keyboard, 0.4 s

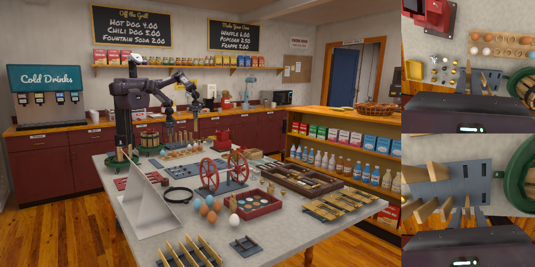R -285 503 2206, 0 100 0, -79 0 -61, 29. L -47 352 2140, -1 100 0, -80 0 -60, 10. Base. Camera 621, 0 22 98, 100 1 0

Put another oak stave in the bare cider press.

R> s1 x29 L> x10
